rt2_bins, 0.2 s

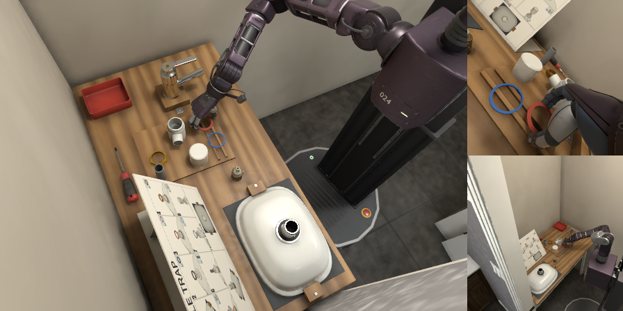R 441 -389 39, 3 0 -100, 100 -4 3, 53, tips 13 6 104, 20 72 106, 5 71 105, -8 34 53, -18 33 48. Camera 791 102 1021, -32 -31 -90, -77 63 6

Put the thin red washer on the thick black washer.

0 128 128 134 128 128 128 134 128 128 128 128 128 128 128 128 128 128 128 128 128 128 128
